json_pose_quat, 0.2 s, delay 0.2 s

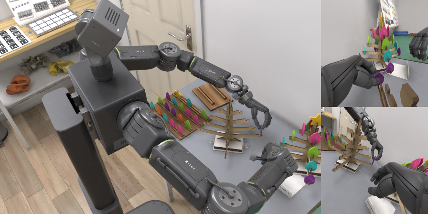R 450 -324 142, -9 28 -95, 78 61 11, 14, tips 12 28 104, 18 55 105, 4 55 105, -10 61 102, -23 63 92. L 561 -184 120, -33 -54 -78, -78 62 -9, 1, tips 11 -34 104, 18 -47 105, 3 -47 104, -10 -61 102, -23 -63 92. Base. Camera -121 -842 1139, 28 67 -69, 87 -48 -13
{"right": {"position": [0.450, -0.324, 0.142], "rotation": [0.105, -0.426, -0.892, -0.109], "gripper": 0.014, "thumb": [0.012, 0.028, 0.104], "index": [0.018, 0.055, 0.105], "middle": [0.004, 0.055, 0.105], "ring": [-0.010, 0.061, 0.102], "little": [-0.023, 0.063, 0.092]}, "left": {"position": [0.561, -0.184, 0.120], "rotation": [0.279, 0.398, -0.855, 0.184], "gripper": 0.001, "thumb": [0.011, -0.034, 0.104], "index": [0.018, -0.047, 0.105], "middle": [0.003, -0.047, 0.104], "ring": [-0.010, -0.061, 0.102], "little": [-0.023, -0.063, 0.092]}, "base": [0.000, 0.000, 0.000]}

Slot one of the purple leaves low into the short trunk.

{"right": {"index": [0.017, 0.055, 0.105]}, "left": {"position": [0.561, -0.182, 0.120], "gripper": 0.000, "thumb": [0.012, -0.039, 0.102], "index": [0.017, -0.043, 0.104], "middle": [0.003, -0.045, 0.103], "ring": [-0.010, -0.062, 0.102], "little": [-0.023, -0.064, 0.092]}}
